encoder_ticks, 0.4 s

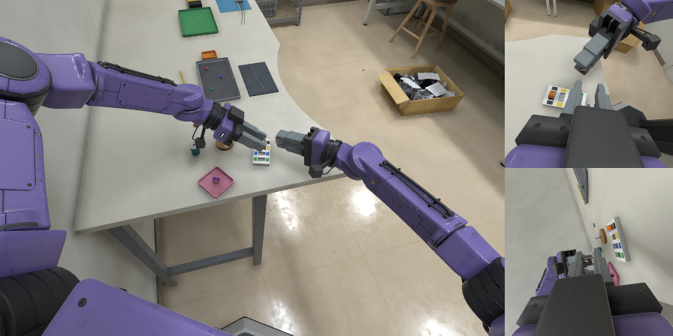R joints 58 18 104 66 -26 -36 12, 606 105 86, 21 96 -20, -7 -19 -98, 20. L joints 115 41 29 88 32 -47 -95, 574 159 94, 18 -82 -55, -95 -28 11, 26. Torso joints 724. Camera 119 24 630, 55 19 -81, 33 -95 0
2712,2258,3231,2796,1751,1638,2182,20,3359,2510,2378,3049,2415,1508,969,26,724

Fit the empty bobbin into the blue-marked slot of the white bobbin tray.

2630,2237,3325,2773,1833,1582,2114,0,3287,2528,2449,3000,2466,1464,942,26,724
